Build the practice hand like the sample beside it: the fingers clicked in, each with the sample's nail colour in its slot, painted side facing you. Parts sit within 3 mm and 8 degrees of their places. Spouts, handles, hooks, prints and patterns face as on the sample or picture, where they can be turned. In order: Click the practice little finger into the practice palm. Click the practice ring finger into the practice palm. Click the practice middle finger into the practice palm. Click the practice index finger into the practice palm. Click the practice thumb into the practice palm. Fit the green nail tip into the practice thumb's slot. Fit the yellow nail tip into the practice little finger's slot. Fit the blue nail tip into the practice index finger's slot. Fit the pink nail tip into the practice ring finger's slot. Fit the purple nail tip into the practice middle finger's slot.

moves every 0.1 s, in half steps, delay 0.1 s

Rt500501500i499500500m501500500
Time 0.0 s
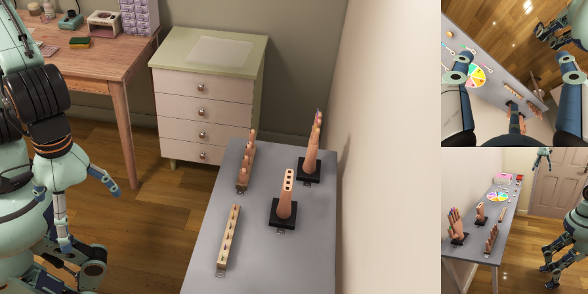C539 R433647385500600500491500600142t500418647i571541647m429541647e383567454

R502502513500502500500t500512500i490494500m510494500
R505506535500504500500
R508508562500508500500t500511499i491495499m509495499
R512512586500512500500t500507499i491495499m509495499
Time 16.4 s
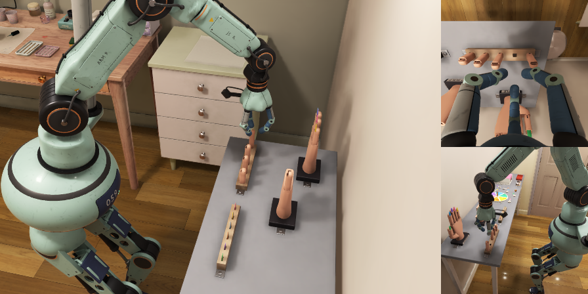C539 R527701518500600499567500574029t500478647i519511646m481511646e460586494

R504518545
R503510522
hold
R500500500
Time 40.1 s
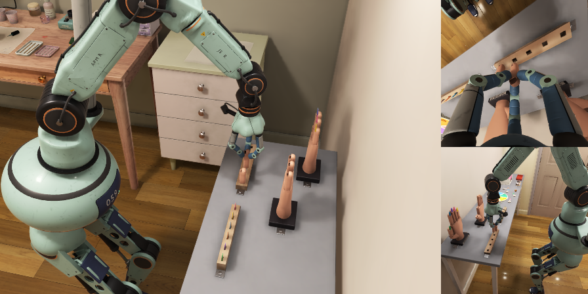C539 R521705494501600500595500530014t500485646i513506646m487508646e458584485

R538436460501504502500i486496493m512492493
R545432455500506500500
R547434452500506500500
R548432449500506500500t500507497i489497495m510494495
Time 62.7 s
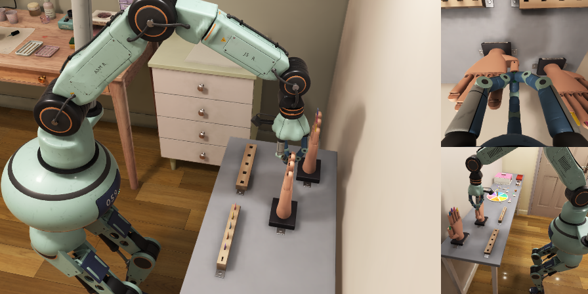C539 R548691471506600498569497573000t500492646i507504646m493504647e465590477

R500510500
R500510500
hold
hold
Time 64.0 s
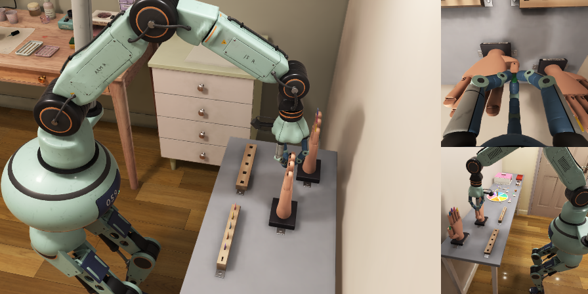C539 R548693471507600498569497573011t500486646i512507646m489506646e466591477

R502498499m498502500
R503490501501500504500m500500501
R503480501503500508500
R502478499503500508500m502499500
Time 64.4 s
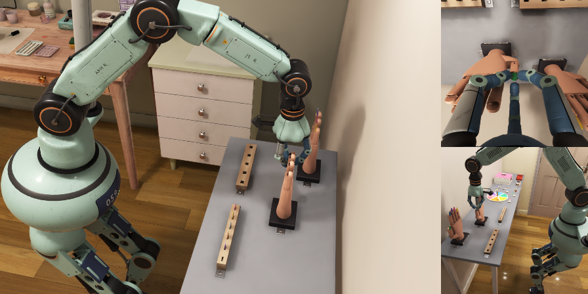C539 R548691471505600498569498573015t500485646i513507646m485509647e466591477

R500480500503500508500
R500488500
R500496500
hold
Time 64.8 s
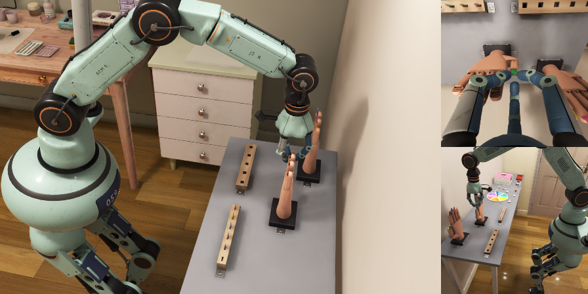C539 R548688471500600500569500572014t500485646i513507646m487508646e467592476

Rt500504500i497498500m504498500
hold
Rt500504500i496498500m504498500
Rt500504500i496498500m504497500
Rt500504500i496498500m504497500
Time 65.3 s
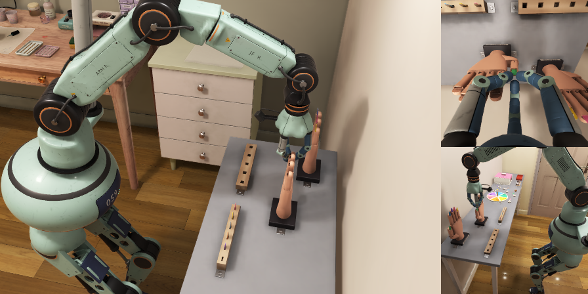C539 R548688471500600500569500572006t500489646i510506646m491506646e467592476

Rt500504500i496498500m504497500
Rt500504500i496498500m504497500
Rt500501500i498499499m503499499
Rt500504498i495497497m506497497
R500510500t500505498i494496497m507496496
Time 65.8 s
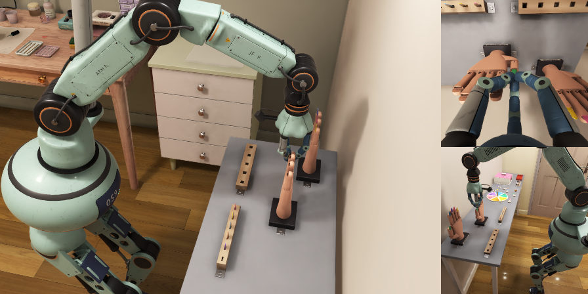C539 R548688471500600500569500572000t500492647i507504647m493504648e467592476

R502518499t500505498
R504522499
R504520499t500505497i493497496m508495495
R503516501t500506497i493496495m508495495
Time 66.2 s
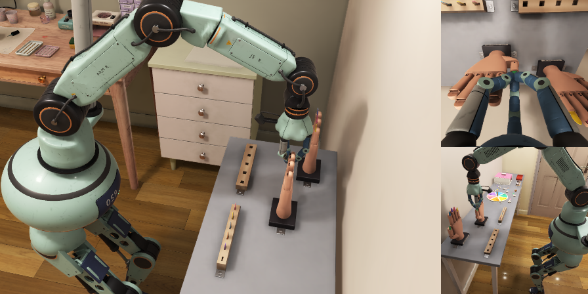C539 R548691471500600500569500572000t500493647i506503647m494503647e468593476

Ri493496496m507496496
Rt500505498
Ri494496497
R503510501
R503496501
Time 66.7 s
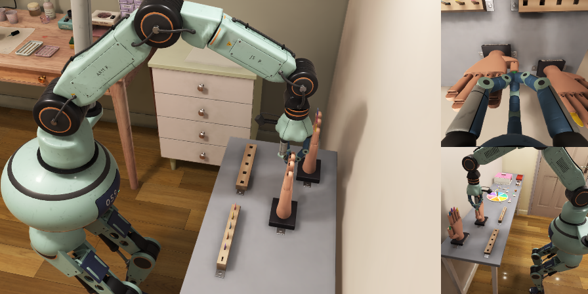C539 R548691471501600500569500572000t500494646i505503646m496503646e468594476

R500480500t500504498i495497497m505497497
R483468504t500501499i499499499m501500499
R460466508t500499500i500501500m499501500
R436488505t500494500i505504500m493504500
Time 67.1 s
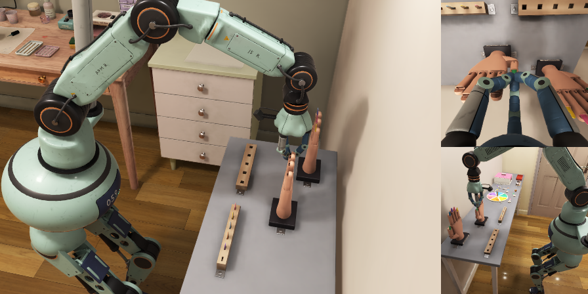C539 R546686471501600500569500572000t500493647i506503647m495503647e466591476

R420516499498498501500t500491500i508505500m491505500
R418538485t500492500
R424548474
R431552465
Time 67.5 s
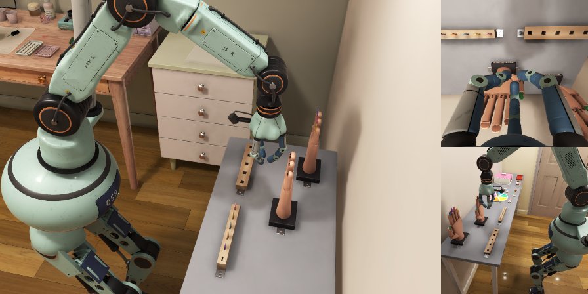C539 R529691470501600499568500573015t500484647i513508647m487508646e456582476

R434556460t500499500
R443558451
R450560447501498502500m499500500
R460556445
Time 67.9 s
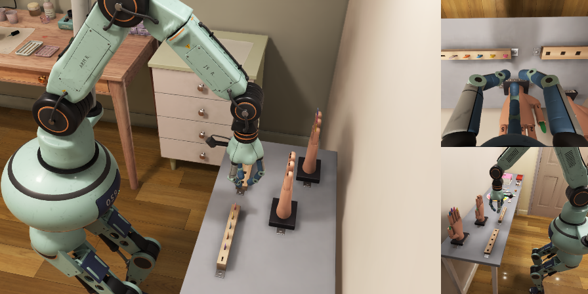C539 R515703460500600500568500573018t500483647i515509647m486508647e453580473

R470552445
R480540456
R489528469
R497514485
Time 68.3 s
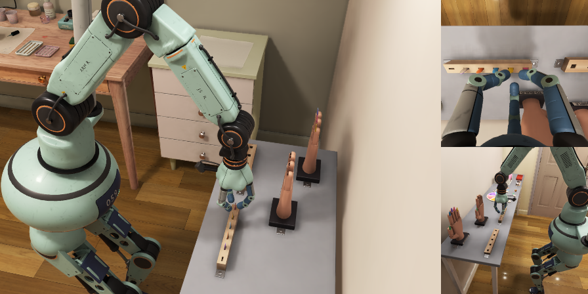C539 R510713449500600500567500574018t500483647i515509647m485508647e455584467

R499504496
hold
hold
R500512500
R500524500
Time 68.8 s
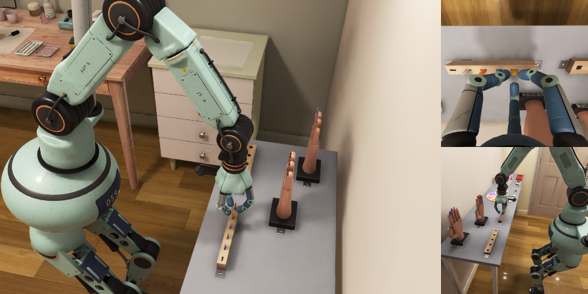C539 R509715448500600500567500574018t500483647i515509647m485508647e456585466

R500528500
R500526500
R500514500
R500504500
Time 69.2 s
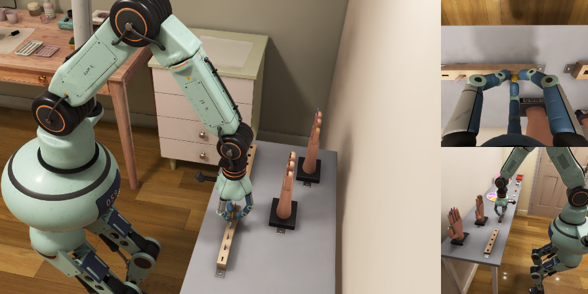C539 R509720448500600500567500574018t500483647i515509647m485508647e460587465

hold
Rt500505500i495497500m505498500
hold
Rt500505500m505497500
Rt500505500i495497500m505497500
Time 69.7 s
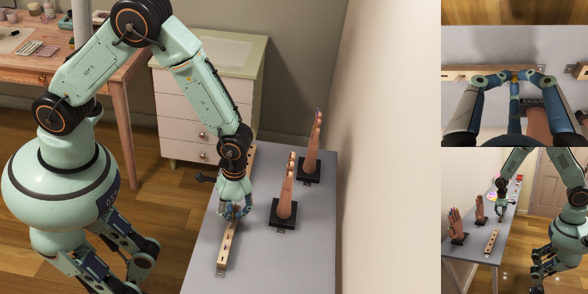C539 R509721448500600500567500574012t500486647i512507647m488507647e460588465

Rt500505500i495497500m505497500
Rt500505500i495497500m505497500
Ri497498499m501499499
Rt500503498i495497497m505497497
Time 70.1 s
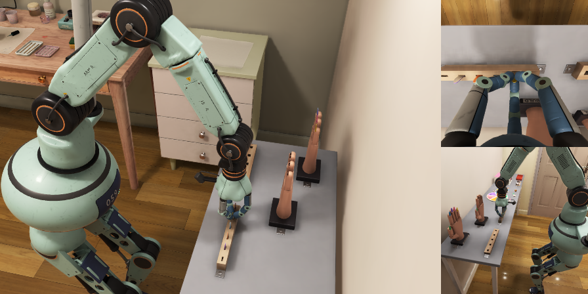C539 R509721448500600500567500574003t500491647i508505648m492505648e460588465

Rt500506496i491495494m510494494
Rt500509494i488493492m513493492
hold
Ri489494493
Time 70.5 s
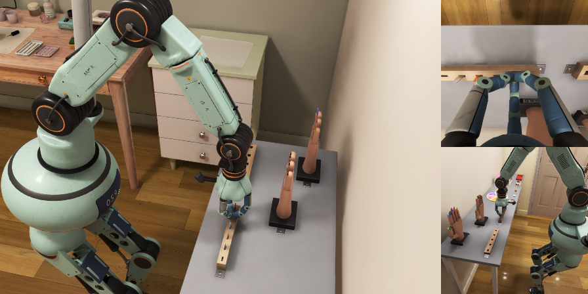C539 R509721448500600500567500574000t500492646i507504647m492504647e460588465

Rt500508496m511494493
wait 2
R500486500
R501472502
R508460502499500498500
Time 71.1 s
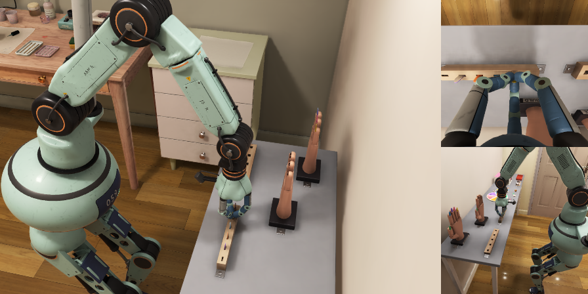C539 R509719448500600500567500574000t500492646i506503647m493504647e459587465

R516450502
R531434503499500498500
R544420504499500496500
R555410506
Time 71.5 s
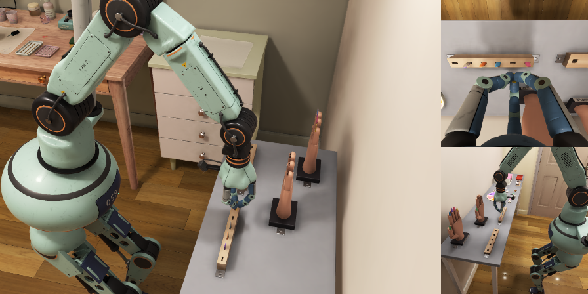C539 R513708448501600499568500574000t500492646i506503647m493504647e454583467

R558410507501502497500
R559412506498502497500
R558416504498500497500
R563422501499502496500
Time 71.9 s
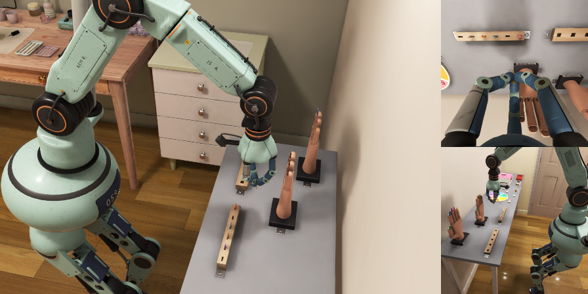C539 R525688450504600498568499573000t500492646i506503647m493504647e451580470

R567434496
R559460494501500497500i489495493m511493493
R544482494
R522494497
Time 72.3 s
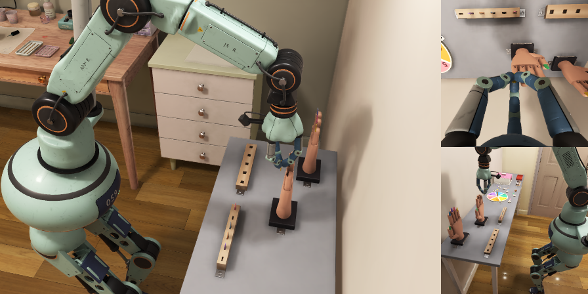C539 R539674449506600498569497573000t500492646i506503646m493504647e455583470

hold
R500500500
hold
R500502500
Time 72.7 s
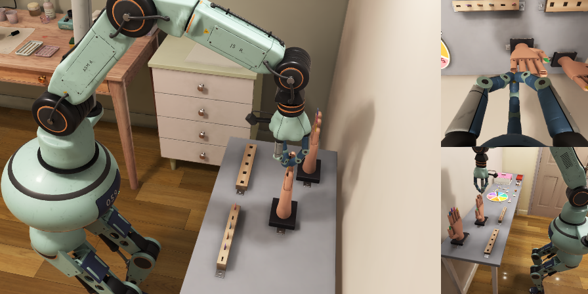C539 R542673449507600498568497573000t500492646i506503646m492504647e457584469

R500508500
R500514500
R502514499
R502512499
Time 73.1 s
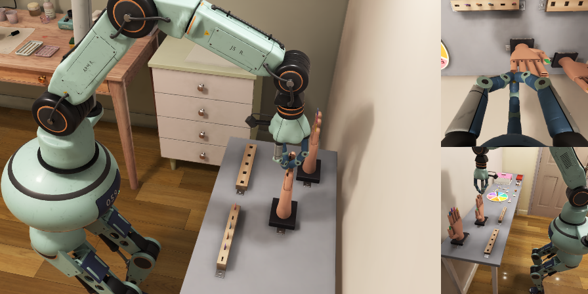C539 R542675449507600498568497573000t500492646i506503646m492504647e457585469

R502510499
R502510499
R502510499
R500510500
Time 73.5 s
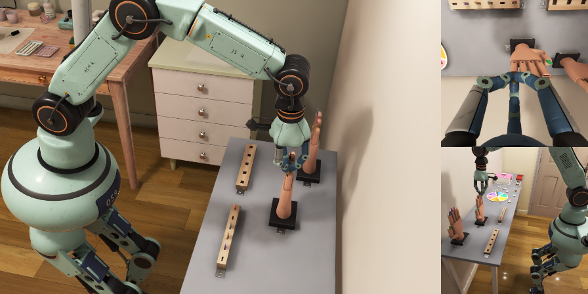C539 R543678449507600498568497573000t500492646i506503646m492504647e458586469

R500510500i489496494
R501512502
R501512502
Ri491497495m512494493
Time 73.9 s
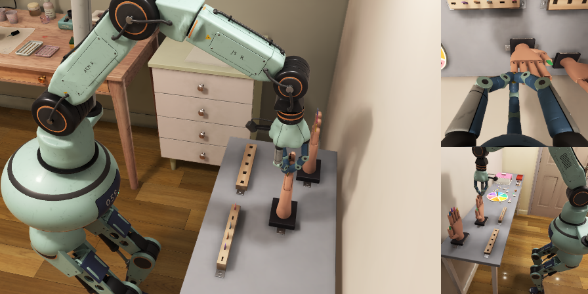C539 R543678449507600498568496573000t500492646i505503646m492504647e459586469

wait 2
R500508500
R500502500
R500498500
R500496500
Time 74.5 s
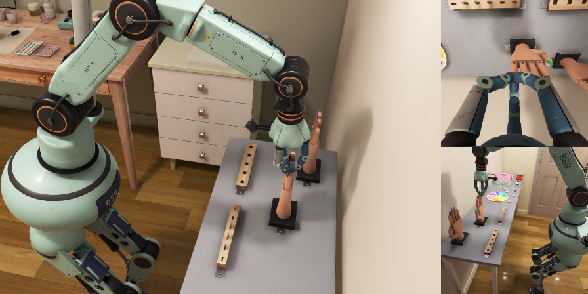C539 R543678449507600498568497573000t500492646i506504646m492504647e459586469

R500500500
R500506500
R500510500
R500512500
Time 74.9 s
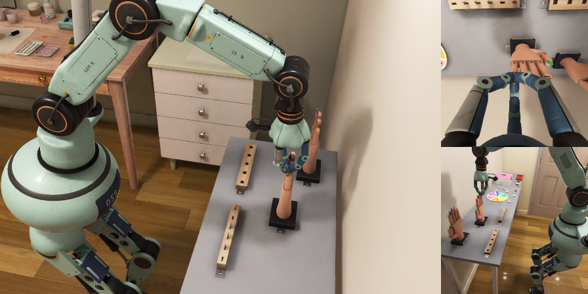C539 R543678449507600498568497573000t500492646i506504646m492504647e459586469

R500512500
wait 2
R500508500t499508496i492497496m513493492
R500502500
R502498499
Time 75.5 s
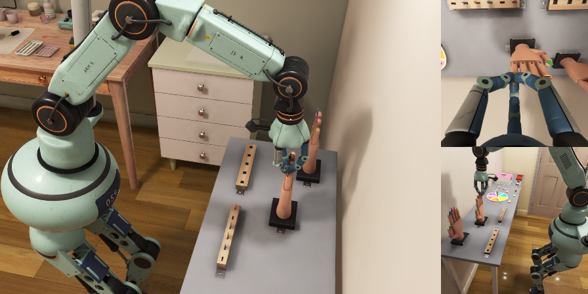C539 R543678449507600498568496573000t500492646i506504645m492504647e458586469

R500496500
R500496500
hold
hold
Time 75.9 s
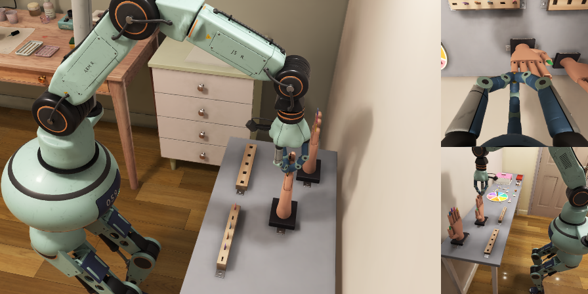C539 R543677449507600498568497573000t500493646i506504646m493504647e458586469

R500502500
R500504500
R500504500
R499504498
R499506498
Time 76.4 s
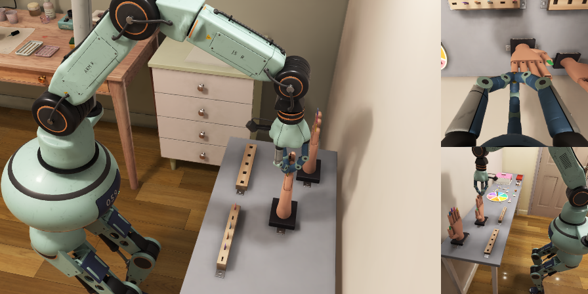C539 R543678449507600498568497573000t500493646i506504646m493504647e459586469

R500508500
R501508502
R501508502
hold
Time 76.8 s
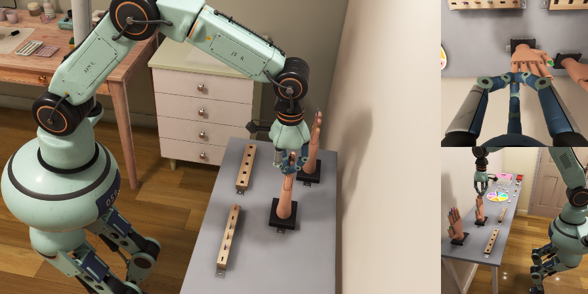C539 R543679448507600498568497573000t500493646i506504646m493504646e459586469

hold
hold
R500504500
Rt499506497i494498497m510494494
R501502502t500502499i498499499m503498498
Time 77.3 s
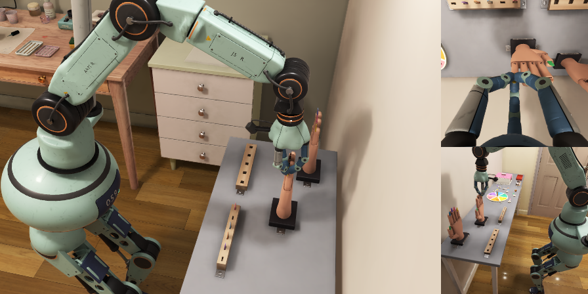C539 R542679448507600498568497573000t500492646i506503646m493504646e459586469

Rt500499500i501500500m499500500
Rt500497500i503502500m497502500
Rt500495500i505503500m496503500
Rt500494500i506505501m495503500
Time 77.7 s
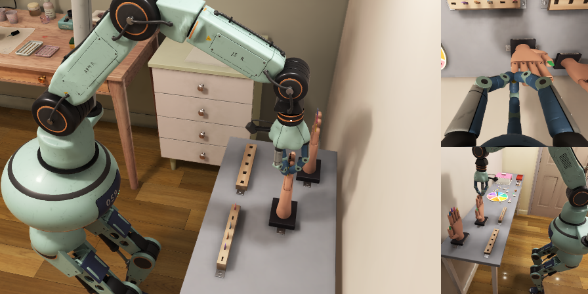C539 R543679448507600498568497573003t500490647i507503646m491505647e459586469

Ri507506501m495503500
Rt500498500i507506502m497502500
Ri506506502m499500500
R503490501501500504500i505506502m501500500
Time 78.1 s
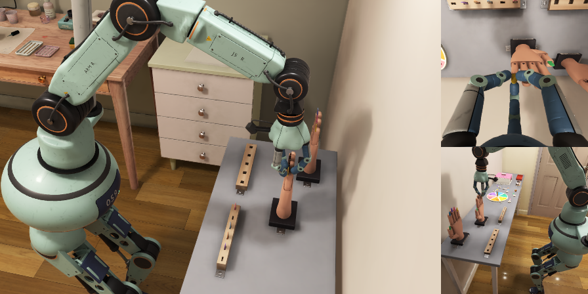C539 R543679448507600498568497573014t500485647i512505645m486508646e459586469

R503480501502500506500i503505502
R503476501503502508500i500501501
R500478500501502509500i497498500
R500486500i497497499
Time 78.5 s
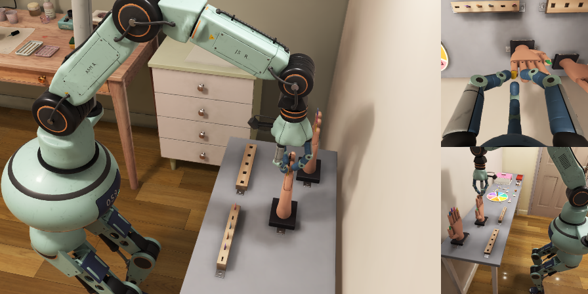C539 R543676449503600499569499572018t500485647i517511647m487508646e460587469

R501496502501498502500
hold
R500500500500500500500t500505500i496497500m504497500
hold
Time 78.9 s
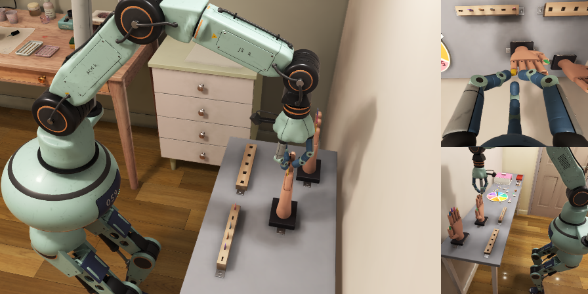C539 R543674449500600500569500573015t500485647i514508646m487508646e461588468

R500500500t500505500i496498500
Rt500505500i495497500m504497500
Rt500505500i495497500m504498500
Rt500505500m504498500
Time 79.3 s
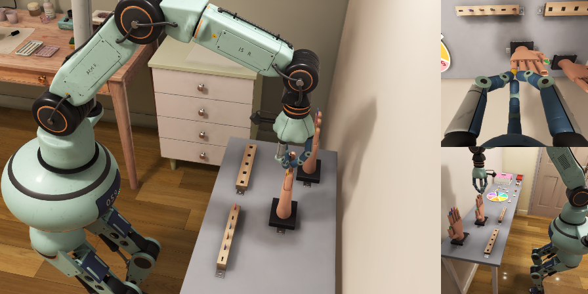C539 R543674449500600500569500573005t500491647i510506647m491505647e461588468

R500502500t500501499i498499499m501499499
R500510500t500505498i494497497m506497497
R502520499i494496497m506496497
R503524498t500505498
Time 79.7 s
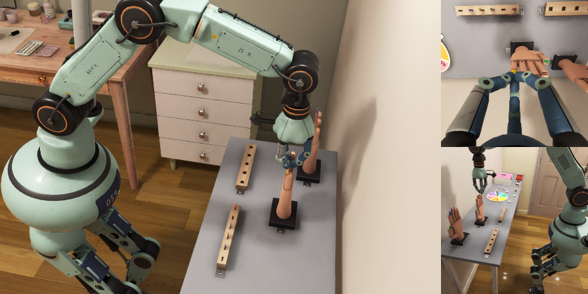C539 R543675449500600500569500573000t500493647i507504647m493504647e461588468

R506522498t500505498i493495496m506496497
R504516499t500506497i492495495m507496496
Rm506495496
hold
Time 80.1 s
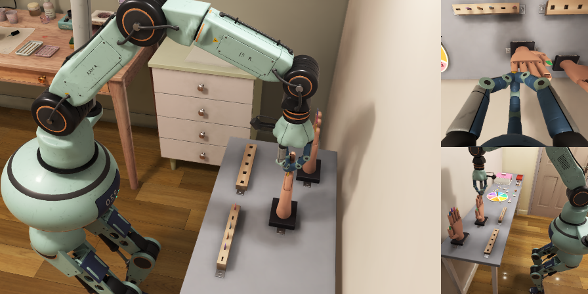C539 R543677449501600499569500573000t500495646i505503646m495504646e462589468

Ri495497497
R504512499
R504496499
R500480500t500504498i496498498m504495497
R482468505t500501499i499499499m501499499
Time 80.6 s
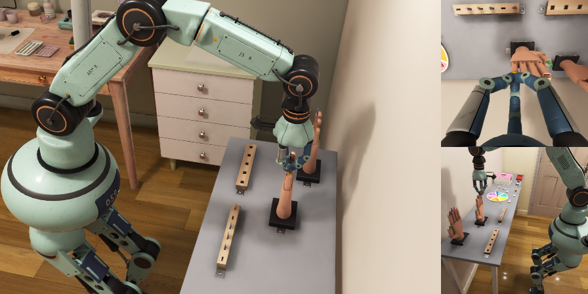C539 R543677449500600499569500573000t500495646i505504646m496503645e462589468

R458468509t500494500i505502500m494504501
R438498508t500489500i509505500m490505501
R426532501
R434558491501498502500
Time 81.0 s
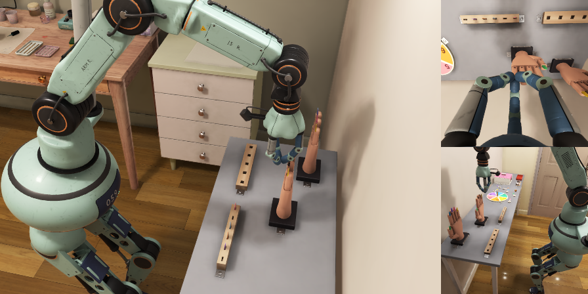C539 R535673450501600499569500573005t500489646i509505646m491506646e454582470

R443572483
R448578477m499501500
R451578477
R451580477
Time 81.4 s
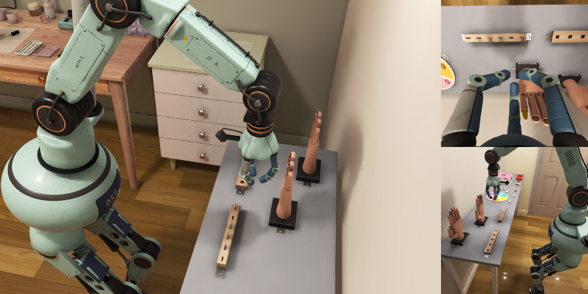C539 R522688447500600500568500573018t500483647i515509647m485508647e450579468

R453580476
R457578479500498500500
R463572481
R474558486
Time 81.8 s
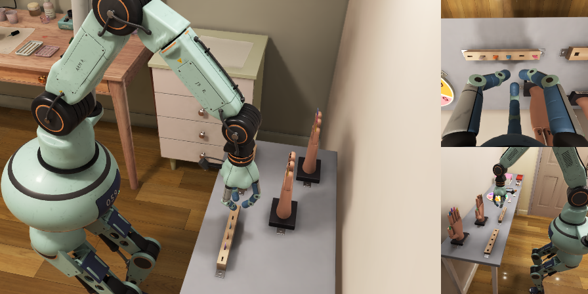C539 R511705442500600500568500574019t500483647i515509647m485509647e453582465

R484540491
R493520497
hold
hold
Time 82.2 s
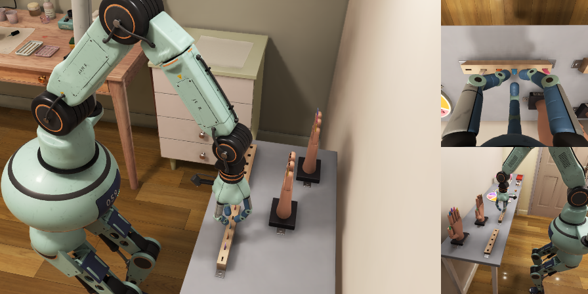C539 R507714439500600500567500574019t500483647i515509647m485509647e456585462

hold
R500512500
R500524500
R500528500
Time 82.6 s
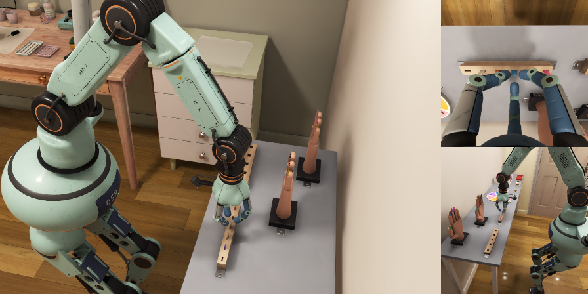C539 R507716440500600500567500574019t500483647i515509647m485509647e456585462

R500526500
R500516500
hold
hold
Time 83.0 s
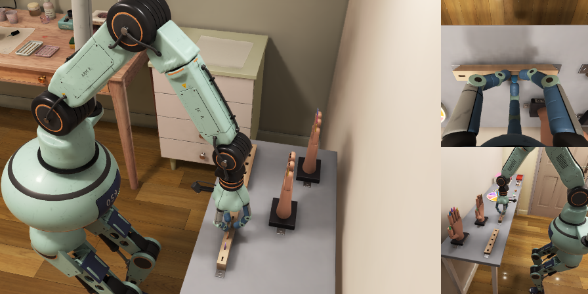C539 R507721440500600500567500574019t500483647i515509647m485509647e459588461

Rt500505500i496497500m504497500
hold
Rt500505500i495497500m505497500
Rt500505500i495497500m505497500
Rt500505500i495497500m505497500
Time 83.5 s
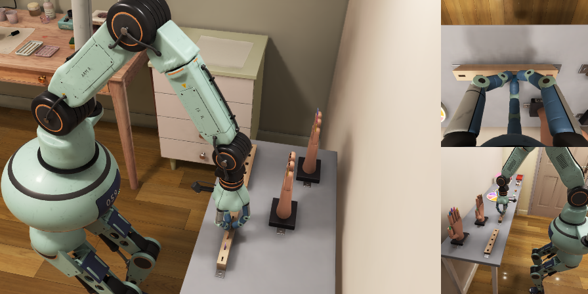C539 R507721440500600500567500574009t500488647i511506647m489506647e459588461

Rt500505500i495497500m505497500
Rt500505500i495497500
Rt500503498i496498497m505498497
Rt500505496i492496494m509495494
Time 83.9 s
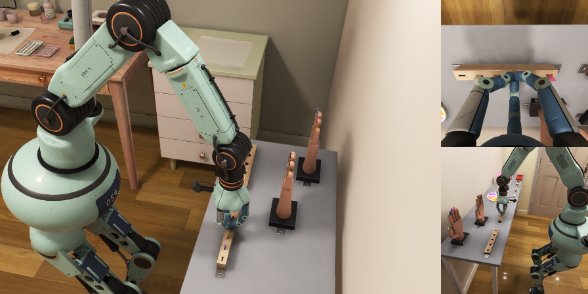C539 R507720439500600500567500574002t500492648i508504648m492505648e459588461

Rt500508494i488493491m513493491
Rm512493492
R500498500t500508496i489495494
R500486500
